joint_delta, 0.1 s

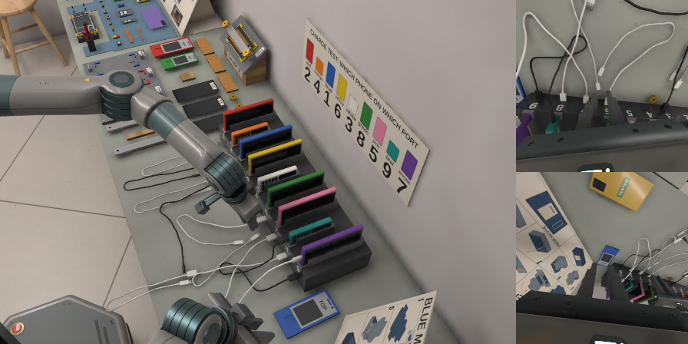R joints 97 81 -99 118 -103 58 -155, 593 -452 210, 51 14 -85, -26 96 0, 25. L joints 81 -5 -93 63 -113 83 -92, 706 -115 74, 25 8 -97, -30 95 0, 21. Torso joints 741. Base. Camera 435 -801 1122, 26 60 -75, 92 -40 0

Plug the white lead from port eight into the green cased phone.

R500500500500500499500500 L497496450557411489587500 B500500500
